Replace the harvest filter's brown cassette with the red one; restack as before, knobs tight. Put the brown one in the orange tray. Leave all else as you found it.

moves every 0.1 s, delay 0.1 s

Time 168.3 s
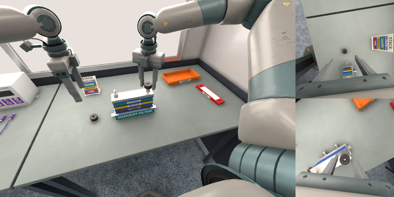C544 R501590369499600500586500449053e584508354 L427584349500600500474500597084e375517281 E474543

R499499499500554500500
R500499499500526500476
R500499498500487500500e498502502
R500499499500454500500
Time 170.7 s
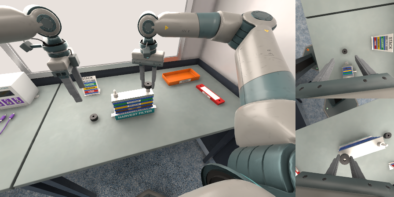C544 R501590369500600500400500500039e585526361 L427584349500600500474500597084e375517281 E474543

R499498499500424500500e497511504
R499498499500424500500
R500498499500430500500
R500498499500450500500
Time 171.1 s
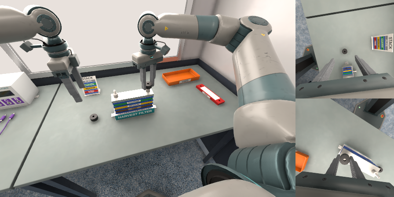C544 R501590369500600500426500432039e585529362 L427585349500600500474500597084e375517281 E474543

hold
hold
hold
hold
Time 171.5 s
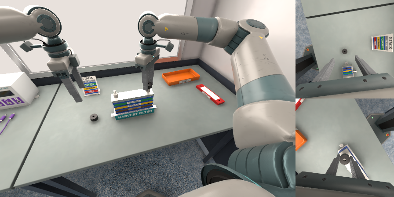C544 R501590369500600500452500412039e585531362 L427585349500600500474500597084e375517281 E474543

R500498499500504500514
R500498499500524500500e498493499
R500498499500546500500
R500499498500564499500
